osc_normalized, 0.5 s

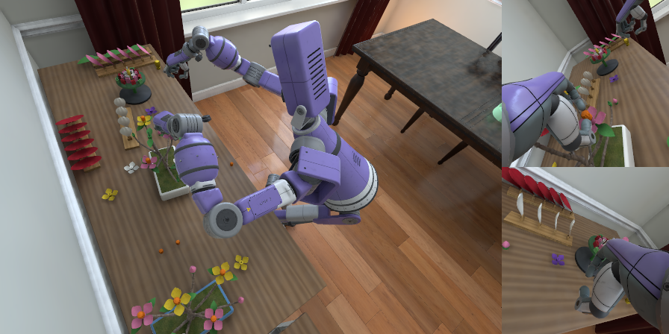R 712 -234 157, 5 1 -100, 97 26 5, 9, tips 17 30 106, 17 65 108, 6 43 74, -10 40 66. L 605 115 200, 19 -11 -97, -84 49 -22, 9, tips 17 -29 107, 18 -63 108, 7 -43 73, -10 -41 65. Base. Camera 262 672 923, 3 -56 -83, -97 -20 11

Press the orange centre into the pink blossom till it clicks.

[0.000, 0.000, 0.000, 0.000, 0.000, 0.000, 0.81, 0.000, 0.000, 0.000, 0.000, 0.000, 0.000, 0.000, 0.000, 0.000, 0.000, 0.000, 0.000, -0.038, 0.023, 0.087, 0.055, 0.116, -0.002, 0.82, 0.000, -0.006, -0.003, 0.000, 0.000, 0.000, 0.000, 0.000, 0.000, 0.000, 0.000, 0.008, 0.000, 0.000, 0.000]
